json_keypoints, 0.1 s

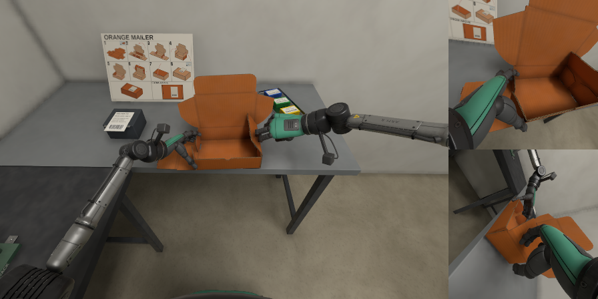R 571 -136 952, 52 21 -83, -10 98 19, 47, tips 15 15 125, 23 74 125, 6 78 125, -10 40 66, -22 39 60. L 540 104 901, 0 -75 -66, -99 -7 8, 96, tips -6 -4 123, 30 -130 106, 4 -134 106, -12 -131 104, -31 -125 83. Base. Head 2 46. Camera 93 1 1414, 68 2 -74, 3 -100 0
{"right": {"points": [508.0, -161.1, 1051.7, 573.9, -168.4, 946.2, 567.2, -103.2, 958.6], "thumb": [14.9, 14.5, 124.6], "index": [23.3, 74.5, 124.7], "middle": [6.0, 78.0, 125.0], "ring": [-9.8, 39.9, 66.3], "little": [-21.5, 39.1, 59.9]}, "left": {"points": [540.1, 193.5, 980.8, 482.3, 99.7, 905.9, 597.6, 107.9, 896.4], "thumb": [-5.9, -4.4, 123.2], "index": [30.2, -130.4, 106.4], "middle": [3.8, -134.0, 106.3], "ring": [-12.1, -130.6, 104.2], "little": [-31.1, -125.2, 83.1]}, "base": [0.0, 0.0, 0.000], "head": [0.029, 0.799]}

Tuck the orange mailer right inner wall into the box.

{"right": {"points": [510.5, -136.5, 1049.3, 576.6, -150.9, 944.2, 569.6, -82.1, 953.6], "thumb": [15.0, 14.6, 124.7], "index": [23.5, 79.4, 125.3], "middle": [6.0, 81.0, 126.0], "ring": [-10.7, 39.9, 66.3], "little": [-21.2, 38.9, 60.4]}, "left": {"points": [542.0, 189.8, 977.1, 482.4, 95.9, 903.7, 597.5, 103.5, 892.1], "thumb": [-4.0, -6.5, 124.1], "index": [25.6, -129.8, 106.8], "middle": [5.8, -129.4, 109.2], "ring": [-12.1, -130.7, 104.1], "little": [-31.1, -125.4, 83.3]}, "head": [0.030, 0.800]}
